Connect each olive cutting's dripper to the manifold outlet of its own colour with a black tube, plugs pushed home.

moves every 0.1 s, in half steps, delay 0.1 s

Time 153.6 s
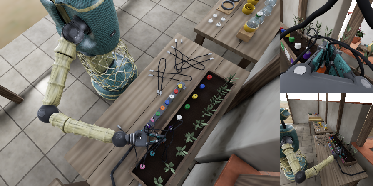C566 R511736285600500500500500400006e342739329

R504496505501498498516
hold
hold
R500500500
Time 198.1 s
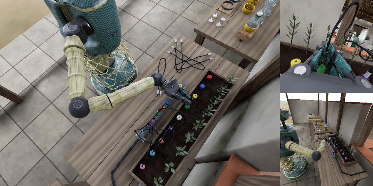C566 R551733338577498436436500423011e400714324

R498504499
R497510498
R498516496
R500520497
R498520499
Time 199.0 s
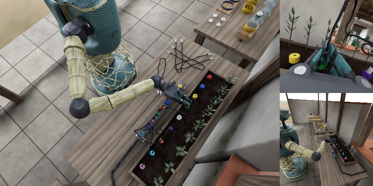C566 R550740337577498436436500423011e399718324

R500514500
R500516500
hold
R502514501
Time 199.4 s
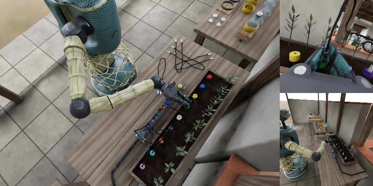C566 R550741337577497436436500423011e399718324

hold
hold
R503526500505498506500
R503538500507498507500
R504544498509500509500
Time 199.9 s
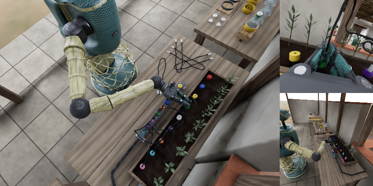C566 R550741337577498436436500423011e399718324

R504546498507500510500
hold
hold
R503530500505500506500
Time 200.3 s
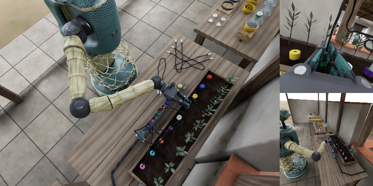C566 R550742337577499436436500423011e400719324

R502518501502500504500
R502506501500500500500
R499498502498500499500
R500496503
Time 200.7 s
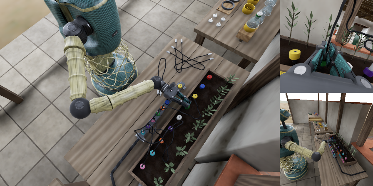C566 R550742337577499436436500423011e400718324

hold
hold
R500496503498500499515
hold
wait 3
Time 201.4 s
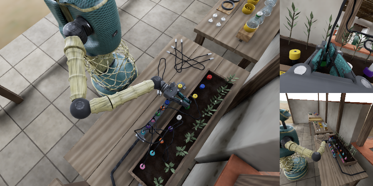C566 R550742337577498436436500423011e400718324

hold
R499500502
hold
R496500502
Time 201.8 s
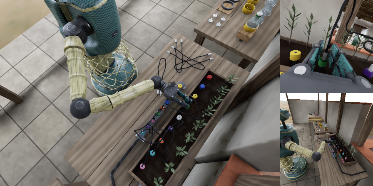C566 R550741337577498436436500423026e400718324

R491500509
R479500519
R462500532
R441496549
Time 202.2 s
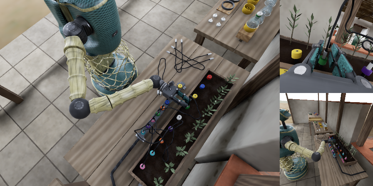C566 R547742340577498436436500423026e397718323

R419490568e456508493
R410486581505500503500e457502494
R412486585512500511500
R430488578520502524500
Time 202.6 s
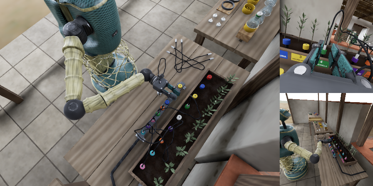C566 R529740355577501436436501423026e388717322

R451492561530506537500
R468498548539510545500
R475502541542514548500
R480502538543518546500
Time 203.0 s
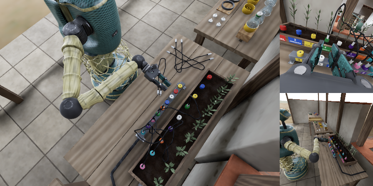C566 R519739368569536437433501426026e392708323

R483504537545520544500
R486504537547522541500e553482511
R488504538546526538500e556494511
R489508539548526537500e552490513
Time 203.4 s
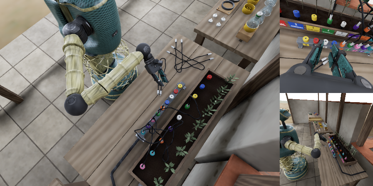C566 R515740375543573447422501438026e403704325

R491510540549528535500e541472512
R493512541549530531500e532476511
R494512543550534526500e527482510
R495520548549538521500e520492507
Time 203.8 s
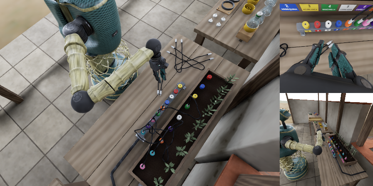C566 R513742384514595472410500456026e411699327

R498528555546542515500e515510503
R501544557535542510500
R502558553519538504500
R502560541507530500500
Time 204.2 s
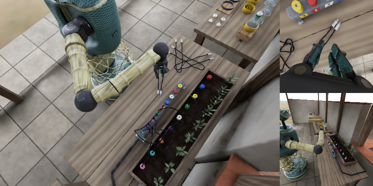C566 R513750395500600498401500485026e415703328

R501554526500518500500
R501540513500508500500e510526503
R501528506e502520501
R502514501e500508500
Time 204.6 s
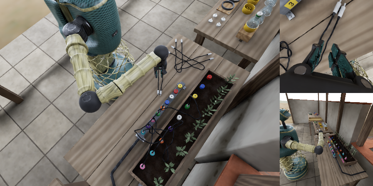C566 R513760400500600499400500497026e417707328

R500506500
R502498501
hold
hold
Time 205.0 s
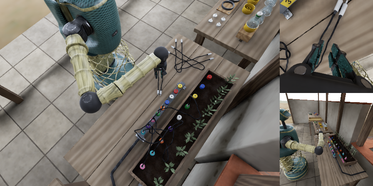C566 R513762400500600499400500496026e417708328

hold
R500504500500502500489
R500510500
R500518500500500500500
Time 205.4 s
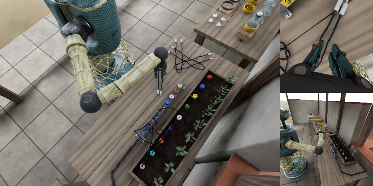C566 R513763400500600500400500497023e417709328

R502522501
R502524501
R500524500
R499520502
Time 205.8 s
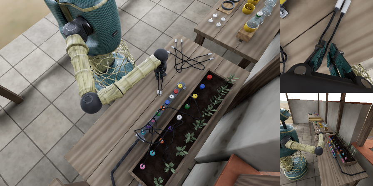C566 R513768400500600500400500497015e417711328

R499514502
R500508500
hold
hold
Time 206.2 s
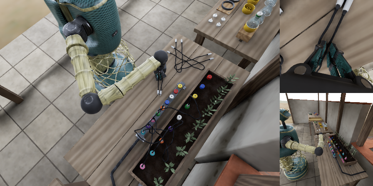C566 R513770400500600500400500497015e416712328

R500500503
hold
hold
R500500500500500500485
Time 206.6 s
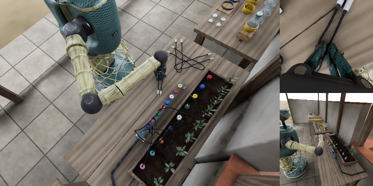C566 R513770400500600500400500497015e417712328

hold
hold
hold
hold
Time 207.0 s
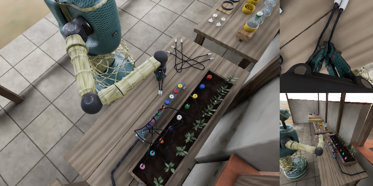C566 R513770400500600500400500497005e417712328

hold
R499490502
R497478500500504500500
R489470502500512500500e492492494
R480470503500520500500
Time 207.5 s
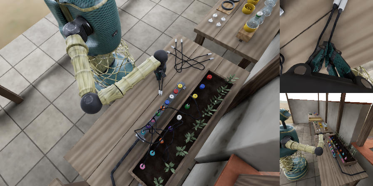C566 R512767400500600500400500499005e416710328

R474482501500526500500
R472496502500528500500
R477510501500524500500
R484520501499516502500
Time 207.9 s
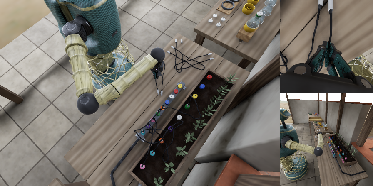C566 R507765401501600500402501518005e411709327

R492520501500508503500
R496514502500504500500
R499508502
R499504502500500500500
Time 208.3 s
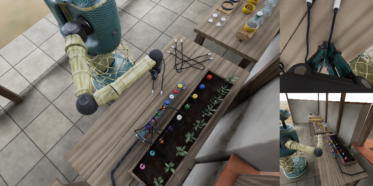C566 R505768401500600499403500524005e411710326

hold
hold
hold
R500500500500500500521
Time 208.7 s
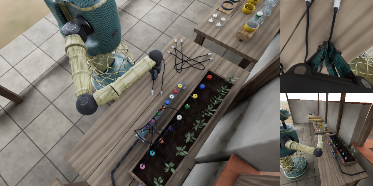C566 R505769401500600500403500524005e411711326

hold
hold
hold
R502496501
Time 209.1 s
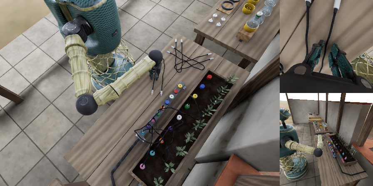C566 R505769401500600500403500524026e411711326

R502490501
R500478500
R499466502
R500458500
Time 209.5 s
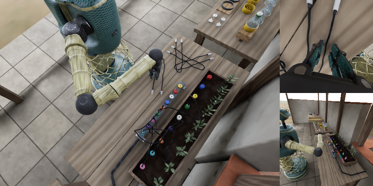C566 R505764401500600500403500524026e411708326

R502458501
R502464501
R500474500e502494501
R500486500
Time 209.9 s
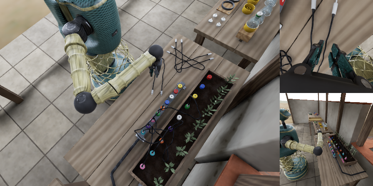C566 R505757401500600499403500524026e411704327

R500496500
hold
hold
hold
R500488500
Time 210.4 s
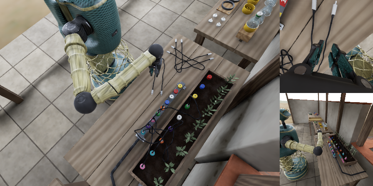C566 R505756401500600500403500524026e411704327

R501474498500498500500
R504460491500484500500
R506454482500466500500
R507454476500448500500e491486499
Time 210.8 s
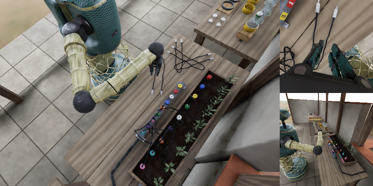C566 R506749399500600500401500512026e410700327

R507458473500434500500e491494499
R508466471500428500500e496498499
R510470473500428500500e494496498
R509476474500426500500e497496500
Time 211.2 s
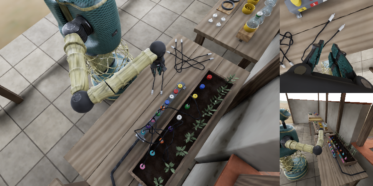C566 R508740393500600500408500461026e408699326

R509480474500426500500e496502499
R509480474498426499500e494500498
R507484476498426499500e494500498
R507484476500426500500e494502498
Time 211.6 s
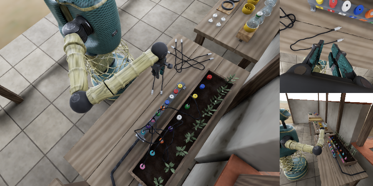C566 R509736387501600500443501418026e407699326

R507486476499426502500e498504499
R507486476500426500500e496498499
R507488476500426500500e490474500
R506490475500426500500e490474500
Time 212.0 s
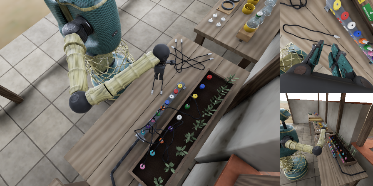C566 R511734381500600500495500400026e406698326

R507488476500428500500e496492499
R507494476500428500500
R507496476500426500500
R506496477498426499500
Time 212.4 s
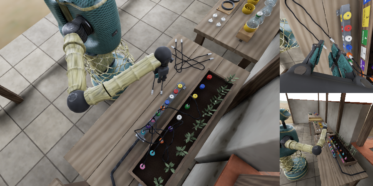C566 R512732376500600501548501412026e405697326

R506498477498426499500e498510499
R507500476500426500500e503514500
R507504476500428500500e496496499
R507508480500436500500e494480501
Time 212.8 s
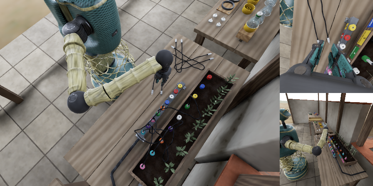C566 R514732370500600501587500451026e404698325

R503510485500444500500e494484501
R504514488500456500500e500502500
R504518491500470500500
R503518495500482500500
